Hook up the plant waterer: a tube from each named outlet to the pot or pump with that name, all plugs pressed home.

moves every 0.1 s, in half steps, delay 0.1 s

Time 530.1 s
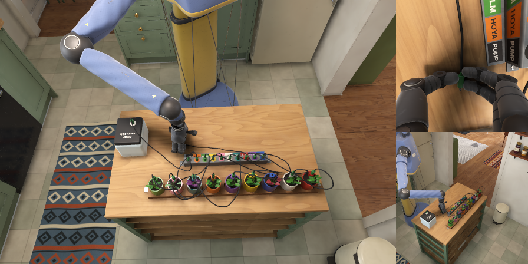C560 R467798405500600500474500403004t500484658i515509660m485513660e377674451

Ri500482489m500481489
R502500502m500480489
R502502502t500521485
hold
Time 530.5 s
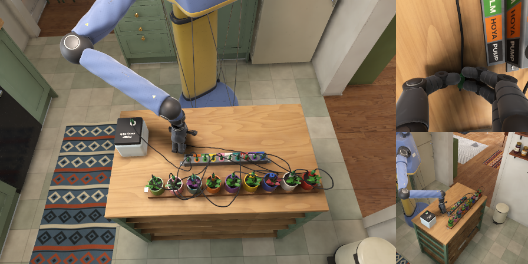C560 R467798405500600500474500404002t500486658i515509659m485512660e377674451

hold
R497478504499498496500
R497452504495494489500
R505424507490492482500
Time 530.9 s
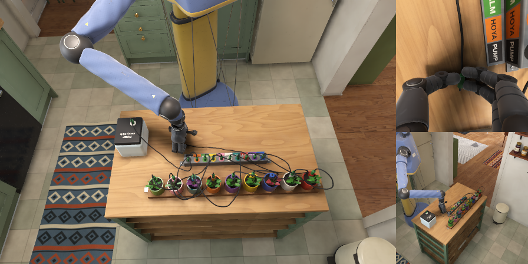C560 R466793404504600498476499403002t500486658i515509659m485512660e373671454

R517406508487492478500
R533394509485488476500
R550392507484482473500
R560394504480482473500
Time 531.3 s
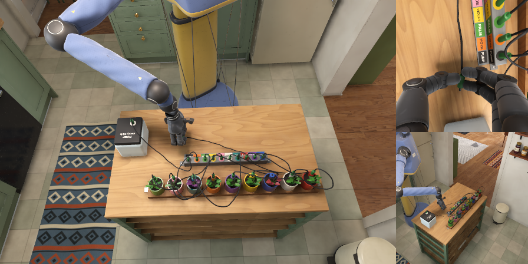C560 R472775406519598489483493402002t500486658i515508659m485512660e362661462

R565396499480484473500
R569400496480486471500
R572404492478488473500
R577408485476490472500
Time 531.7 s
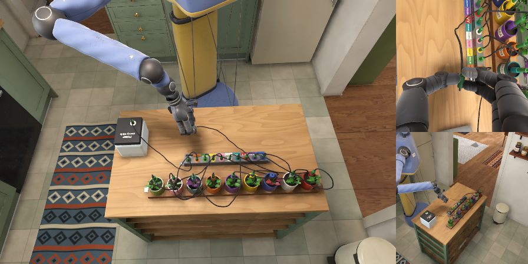C560 R486753404539589478491480402002t500486658i515508659m485512660e356654467

R578414479478492473500
R583418469478494471500
R584422463476494470500e502498498
R585426459476496470500e507504493
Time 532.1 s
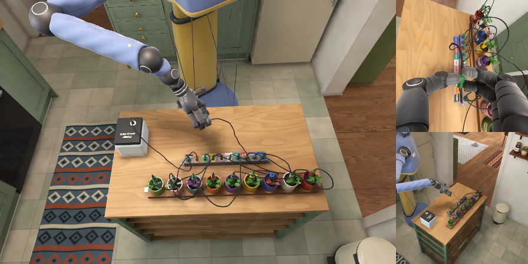C560 R504734398557575467491465407002t500486658i515508659m485512660e356653467

R585430457478500471500e512514488
R587434456478502471500e517522482
R590436452476502468500
R590440450476504466500t500522485i500482489m500479488
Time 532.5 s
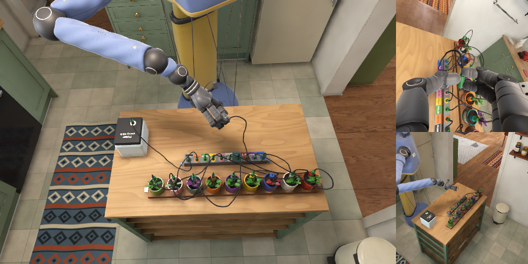C560 R523719388571555456483453413002t500486658i515508659m485512660e361658462

R590444450476506466500
R592450446477510464500
R594458447479514463500
R592472448482520459500e578594463
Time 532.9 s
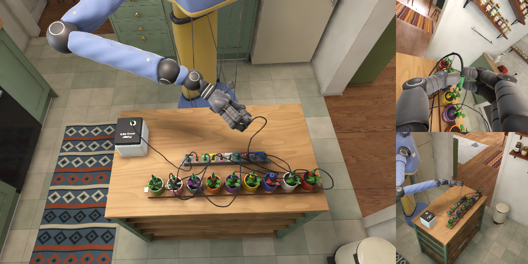C560 R543706376579529446467446423002t500485658i515508659m485512660e373672454

R588488452484524457500e594602463
R576512462489528460500e601610470
R560538476495532463500e601620486
R548554487499534465500e609632499
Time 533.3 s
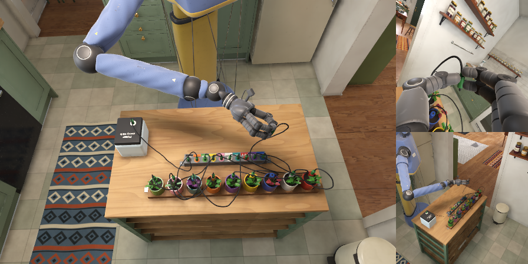C560 R560705365572502431440453435002t500485658i515508659m485512660e393694448

R535568493505538466500e613636512
R527582498508538469500e618634523
R522590501512540469500e623630534
R514594500514542472500e627622542
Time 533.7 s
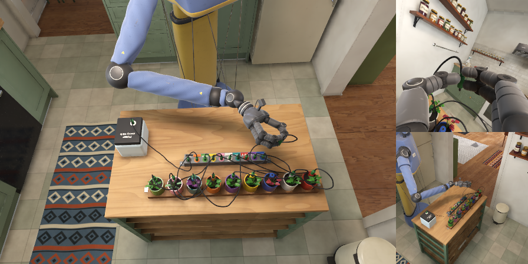C560 R567720363552491415416473452002t500485658i515508659m485512660e417721452

R510600501516542474500e630614549
R507610495516544476500e638604554
R502614484515544480500e642588552
R504604474512538488500e629564543
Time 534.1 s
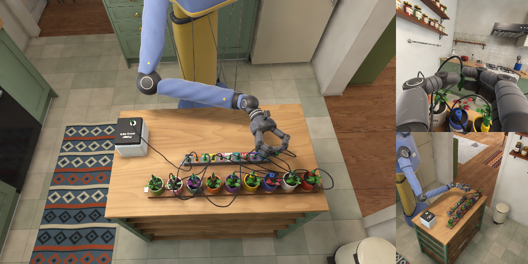C560 R567742360523495403403495477002t500485658i515508659m485512660e443741462

R505588466509530495500e609542530
R503560466506522499500e582522518
R503540476504516501500e561510511
R504522488
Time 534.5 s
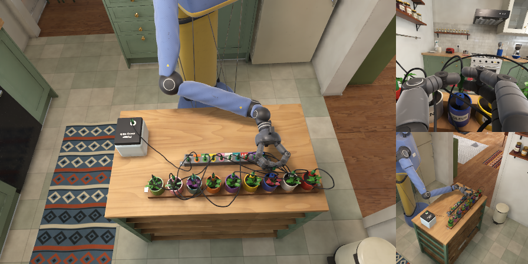C560 R567759352503499400400500497002t500485658i515508659m485512660e461747466

hold
hold
hold
hold
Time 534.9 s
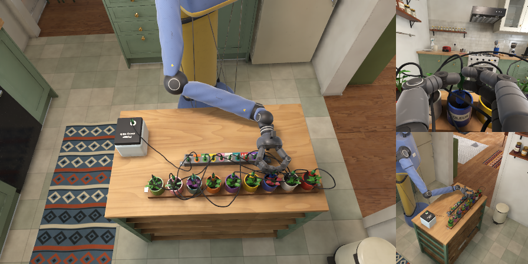C560 R567761351501500400400499499002t500485658i515508659m485512660e462747467

hold
hold
R499496504
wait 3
R500498502
R500502500495500505500
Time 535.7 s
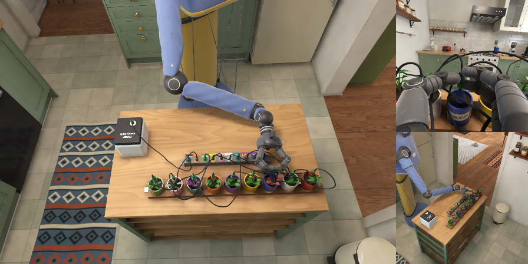C560 R567761351501500400400499499002t500485658i515508659m485512660e462747467

R498504498493500509500
R500506498
R500506500498500502500
R499508504
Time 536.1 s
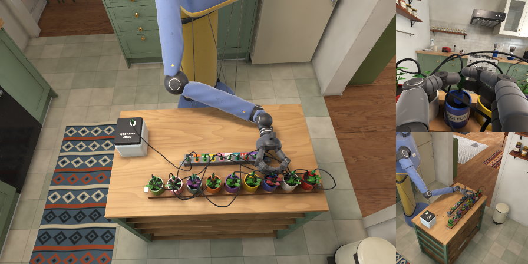C560 R567763350501497400400495499002t500485658i515508659m485512660e463748467

R501508504
hold
hold
hold
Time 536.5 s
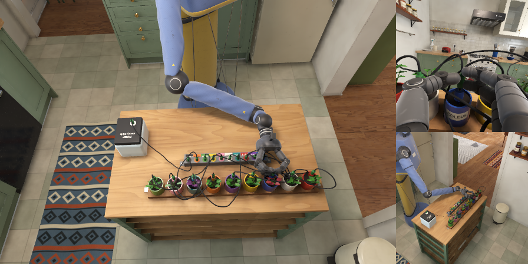C560 R567764350501496400400495499002t500486658i515508660m485512660e464748467

R501518504
R499530504
R499530504e508504503
R501532504
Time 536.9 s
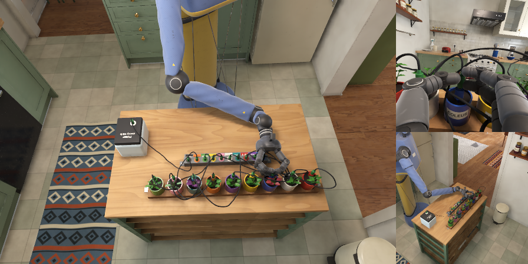C560 R567766350501496400400495499002t500485658i515509660m485512660e465748468

R500526502
R500524502
R500514502
R500502502
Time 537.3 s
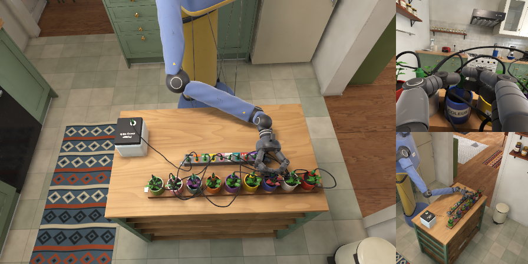C560 R567766350501497400400495499002t500486658i515509660m485512661e465748468

R500500502
hold
hold
R501494504500500500500
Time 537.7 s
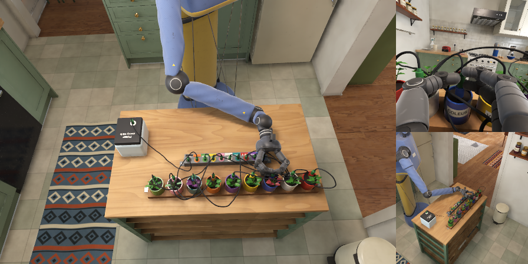C560 R567766350501497400400495499002t500485658i515508660m485512661e464748468

R501494504
hold
hold
Rt500523484i500481488
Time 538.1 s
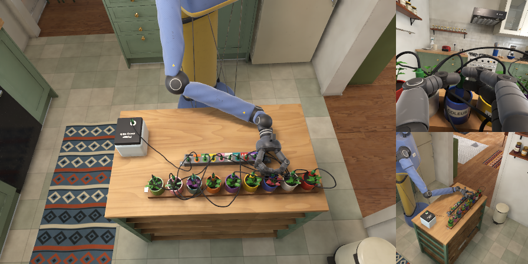C560 R567766350501498400400495499002t500485658i515508660m485512661e464748468

R499498504498500500500t500518488i500486491m500484490
R499502504t500505496i500500497m500497496
Rt500494500i500511500m500508499
R500502502t500491500i500514500m500510499
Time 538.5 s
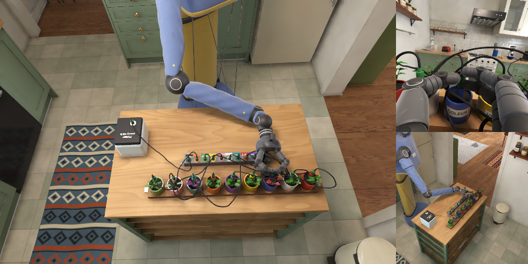C560 R567766351501497400400495499005t500485658i515511659m485514660e464749468

Rt500490501i500514501m500510500
Rt500493501i500507501m500508501
Rt500498500m500506500
Ri500499500
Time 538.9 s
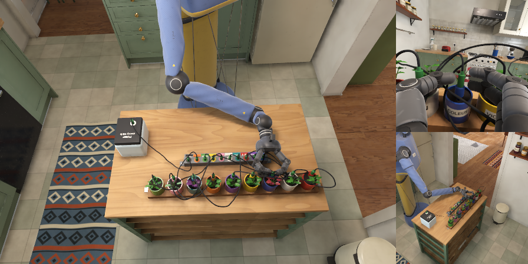C560 R567766350501497400400495499026t500475659i515523660m485524660e464749468

Rt500501500m500502500
Rm500500501
hold
Rm500498500
Rm500498500
Rm500497500
hold
Rm500498500
R501496506
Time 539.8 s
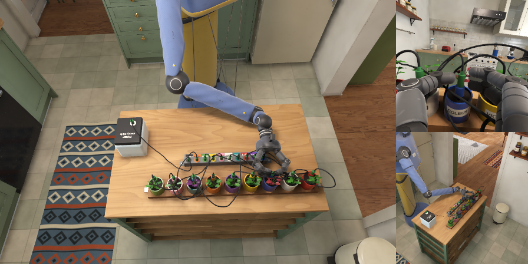C560 R567766350501497400400495499024t500476659i515522660m485523660e464749468

R501496520e498512514
R500494540e497528534
R501482565e494546560
R501466581498498500500t500498500i500503500m500503500e492558582
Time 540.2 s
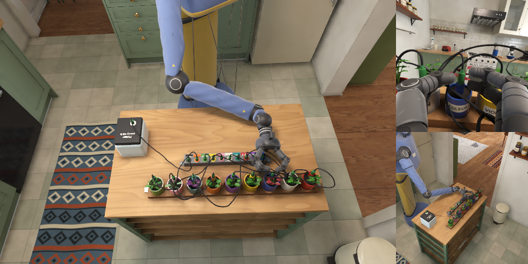C560 R567766356501498400400495499023t500476659i515522660m485522660e463754475

R498450589498492500500t500489500i500511500m500513499e474558587
R495440592498484500500t500485506i500519511m500524511e445538563
R493438592496480499500t500482514i500519516m500521516e423514531
R495438590496478499500t500487515m500512514e419498513
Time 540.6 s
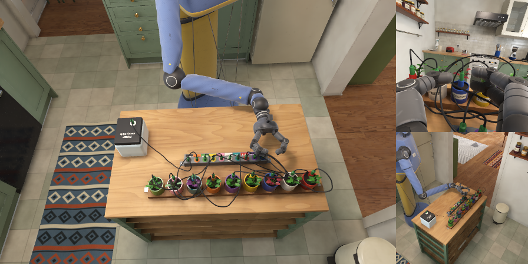C560 R567755375509498400401495491049t500465662i515535666m485537666e452763489

R497440594498476500500i500507507m500504507e418494507
R499440593498476500500e423490503
R498444585496480499500i500501501e433488503
R498450574498482500500e443486500
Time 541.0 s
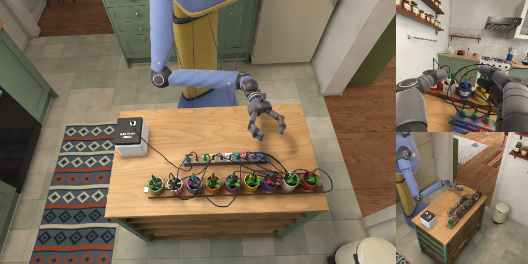C560 R566743395526498404404495474069t500454676i515546676m485546676e436761491

R500462557498486500500t500499499e456490500
R501474538498490500500t500498500e470492498
R501484522
hold
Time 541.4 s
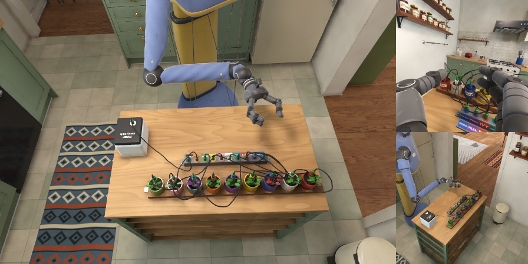C560 R566737405535497406406495466070t500453675i515546677m485546677e430760491

hold
hold
hold
hold
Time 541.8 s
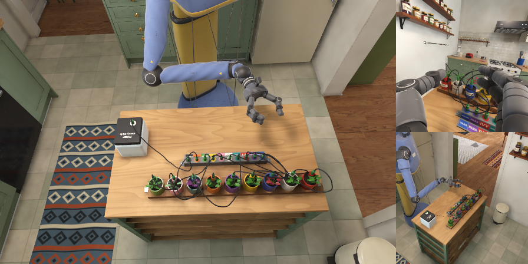C560 R566736405535497406406495465070t500453675i515546677m485546677e430760491

hold
hold
hold
hold
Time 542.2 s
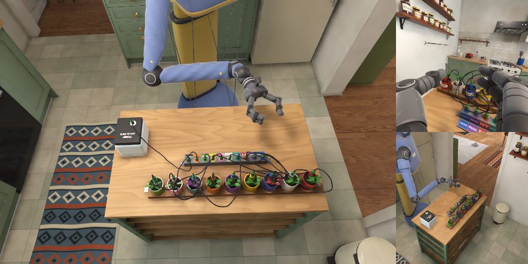C560 R566736405535497406406495465070t500453675i515546677m485546677e430760491

done
